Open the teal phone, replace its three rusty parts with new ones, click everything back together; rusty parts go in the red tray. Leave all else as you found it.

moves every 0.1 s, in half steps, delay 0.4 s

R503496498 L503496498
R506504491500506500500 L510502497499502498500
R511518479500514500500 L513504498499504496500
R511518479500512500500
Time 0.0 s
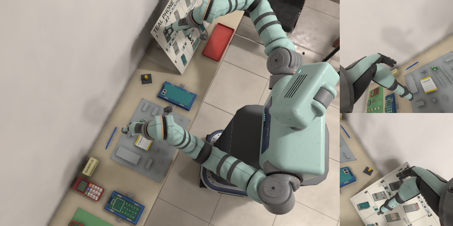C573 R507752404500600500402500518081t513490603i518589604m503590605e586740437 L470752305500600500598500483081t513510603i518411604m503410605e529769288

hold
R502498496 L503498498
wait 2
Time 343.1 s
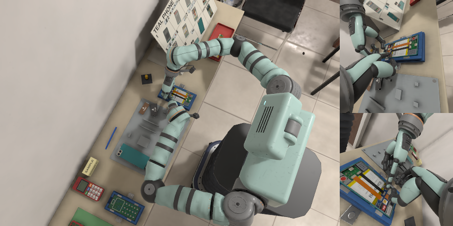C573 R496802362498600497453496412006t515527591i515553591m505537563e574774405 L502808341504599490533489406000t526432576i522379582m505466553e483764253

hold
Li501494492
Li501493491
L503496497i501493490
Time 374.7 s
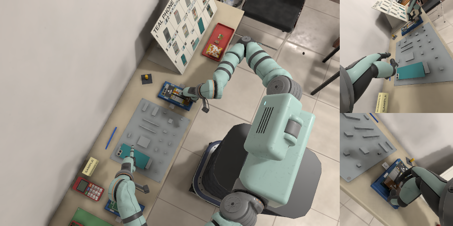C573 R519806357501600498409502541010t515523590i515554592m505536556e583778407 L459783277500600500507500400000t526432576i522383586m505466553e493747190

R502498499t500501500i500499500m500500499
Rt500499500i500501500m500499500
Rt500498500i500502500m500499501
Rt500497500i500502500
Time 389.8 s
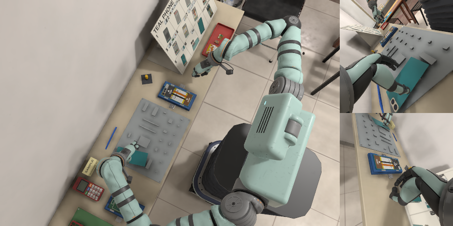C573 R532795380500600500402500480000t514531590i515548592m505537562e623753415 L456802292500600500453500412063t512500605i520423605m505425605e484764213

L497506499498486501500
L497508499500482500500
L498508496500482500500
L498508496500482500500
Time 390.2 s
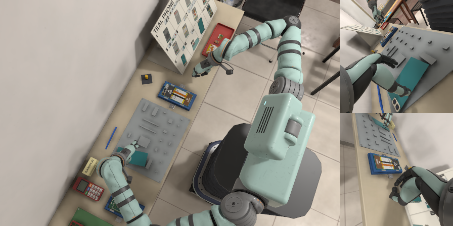C573 R532795380500600500402500480000t514531590i515548592m505537562e623753415 L456802292500600500453500412072t513503604i520418605m505418606e484764213

L497508499500482500500
L497508499498482501500
L497506499498484501500
L500506500500490500500
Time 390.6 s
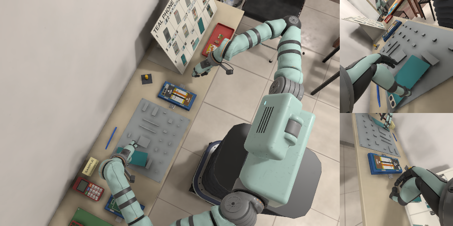C573 R532795380500600500402500480000t514531590i515548592m505537562e623753415 L455805292500600499465499406073t513503604i520418605m505418606e485765211

L502506499
L502504499
hold
hold
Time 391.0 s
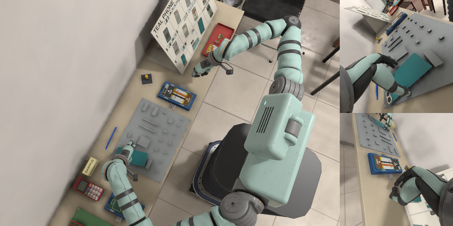C573 R532795380500600500402500480000t514531590i515548592m505537562e623753415 L455807292500600498477498403073t513503604i520418605m505418606e485766209

Lt500495500i500503500m500502499
Lt500493500i500505500m500504499
Lt500493500i500505500m500505500
Lt500493500i500505500m500505500
Lt500493500i500505500m500505500
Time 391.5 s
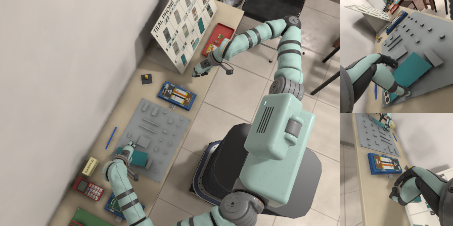C573 R532795380500600500402500480000t514531590i515548592m505537562e623753415 L455808292500600498478498402072t513503604i520418605m505418606e486766209

Lt500494500i500505500m500505500
Lt500498500i500501500m500501500
Lt500494500i500502500m500502500
Lt500490500i499504500m500503500
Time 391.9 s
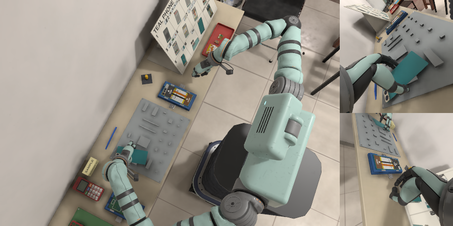C573 R532795380500600500402500480000t514531590i515548592m505537562e623753415 L455808292500600498478498402058t513495604i520424605m505424605e486766209

hold
Lt501490500i499505500m500505500
Lt501491500i500506501
L502498499t501491500m500503500
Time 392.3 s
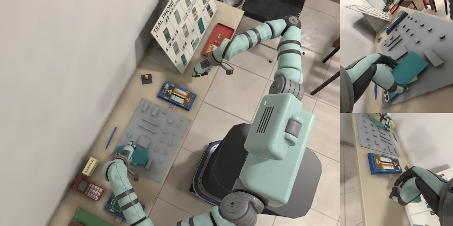C573 R532795380500600500402500480000t514531590i515548592m505537562e623753415 L455808292500600498478498402057t513494604i520425605m505425605e486766209

Li500504500m500502500
hold
hold
L502494499t501491499
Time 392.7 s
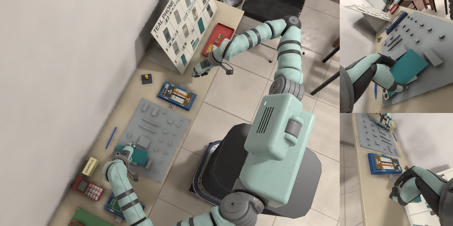C573 R532795380500600500402500480000t514531590i515548592m505537562e623753415 L455808292500600498478498402050t513491604i520428605m505430605e486766209

L502490499
L503484501t501490499i500505500m500502499
L502478499i500506500
L502472499t500493500i500505500m500504500
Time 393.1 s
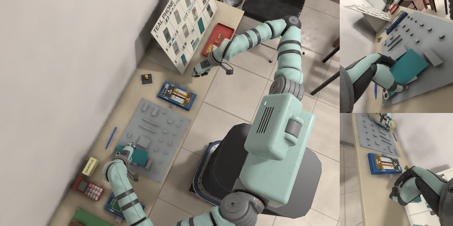C573 R532795380500600500402500480000t514531590i515548592m505537562e623753415 L455808292500600498478498402049t512491605i520428605m505431605e486766209

L502470499t500495500i500504500m500504500
L501482497t499502501i500502500m500501501
L501492497t499499501i500505500m500504501
L502496499t499498500i500505500
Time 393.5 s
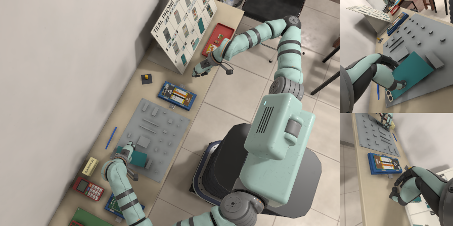C573 R532795380500600500402500480000t514531590i515548592m505537562e623753415 L455805292500600498478498402036t513482604i520433605m505433604e485765209

L502498499t500496500i500505500m500505500
Lt500496500i500505500m500506500
Lt500496500i500505500m500506500
L501498497t500508500i500495500m500496500
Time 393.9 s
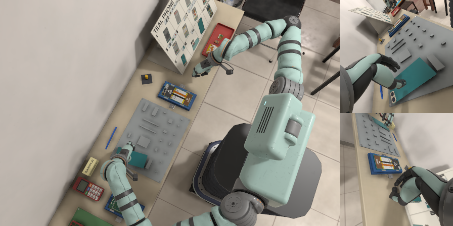C573 R532795380500600500402500480000t514531590i515548592m505537562e623753415 L455802292500600498478498402031t513480605i520438605m505436605e485763209

L500500496502500499500t500514500i500488500m500488500
L499500494503500501500t500519500i500483500m500483500
Lt500519500i500482500m500482500
Lt500515500i500486500m500486500
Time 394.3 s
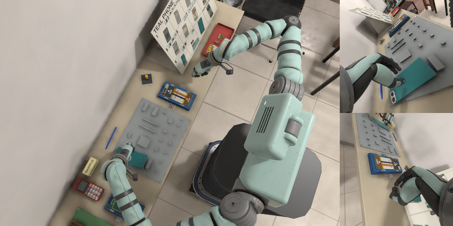C573 R532795380500600500402500480000t514531590i515548592m505537562e623753415 L455802292500600498478498402020t513476605i520444605m505443606e485763209

hold
hold
L501508497502504499500
L502516495502506499500
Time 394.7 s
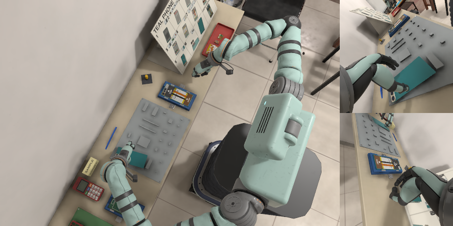C573 R532795380500600500402500480000t514531590i515548592m505537562e623753415 L454802291500600500478500402061t513497605i520424606m505423606e485763208

L502518495502508499500
L500514496502508499500
L498512496
L501508497
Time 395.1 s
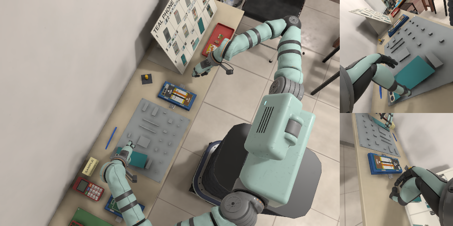C573 R532795380500600500402500480000t514531590i515548592m505537562e623753415 L454804291500600500476500403072t513503605i520419606m505418606e485764208

hold
L502500499
hold
hold
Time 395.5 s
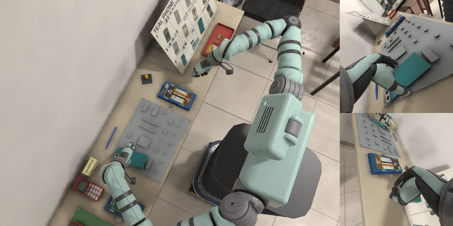C573 R532795380500600500402500480000t514531590i515548592m505537562e623753415 L454808291501600501472501404072t513503605i520419606m505418606e486767209

hold
Lt500496500i500504500m500504500
hold
Lt500496500i500504500m500504500
Lt500497500i500504500m500504500
Lt500497500i500504500m500504500
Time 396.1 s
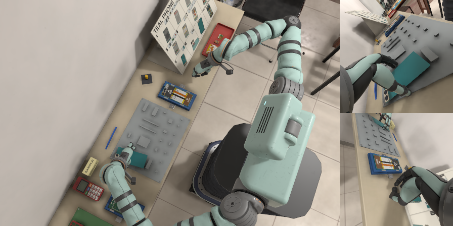C573 R532795380500600500402500480000t514531590i515548592m505537562e623753415 L454808291501600501472501404072t513503605i520419606m505418606e486767209

Lt500497500i500504500m500504500
Lt500497500i500504500m500505500
Lt500501500i500504500m500505500
Lt500500499i500499500m500500499
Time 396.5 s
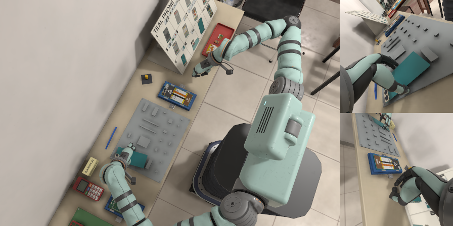C573 R532795380500600500402500480000t514531590i515548592m505537562e623753415 L454808291501600501472501404062t513498605i520424606m505423606e486767209

Lt500494500i500501500m500501499
Lt500489500i500502500m500501499
Lt500491501m500503500
Lt500491500i500505500m500505500
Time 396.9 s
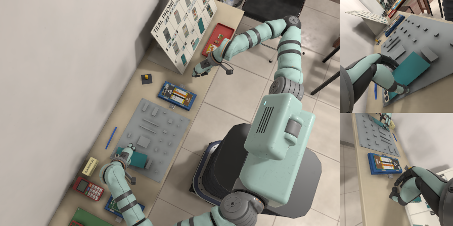C573 R532795380500600500402500480000t514531590i515548592m505537562e623753415 L454808291501600501472501404058t513498605i520428606m505428606e486767209

Lt500492500m500506500
hold
hold
L502492499
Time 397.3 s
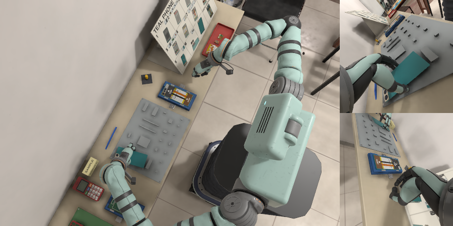C573 R532795380500600500402500480000t514531590i515548592m505537562e623753415 L454808291501600501472501404056t513495605i520427605m505426605e486767209

L502488499
L502484499
L502478499
L501472497
L501470497
